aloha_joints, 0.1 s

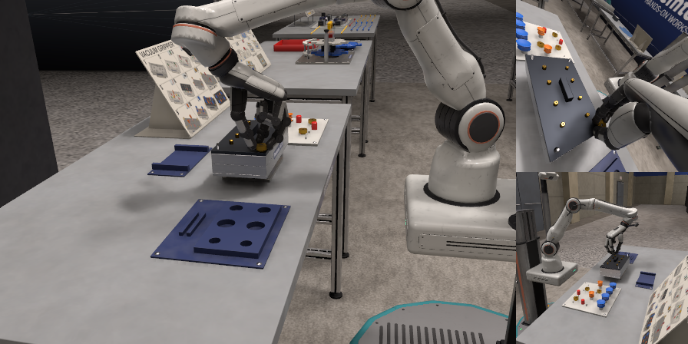R joints -23 26 79 -67 144 108, 521 130 108, 1 -1 -100, -79 -61 0, 9, tips 20 50 176, 33 73 177, 9 89 179, -14 61 80, -31 60 72. Torso joints 374. Base. Camera 251 1203 468, 23 -90 -37, -97 -23 -4
[-0.397, 0.453, 1.378, -1.168, 2.509, 1.889, 0.07, 0.020, 0.050, 0.176, 0.033, 0.073, 0.177, 0.009, 0.089, 0.179, -0.014, 0.061, 0.080, -0.031, 0.060, 0.072, 0.374, 0.000, 0.000, 0.000]

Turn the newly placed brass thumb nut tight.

[-0.371, 0.475, 1.351, -1.123, 2.561, 1.969, 0.00, 0.025, 0.083, 0.163, 0.029, 0.058, 0.171, 0.008, 0.067, 0.170, -0.015, 0.062, 0.079, -0.031, 0.060, 0.072, 0.374, 0.000, 0.000, 0.000]
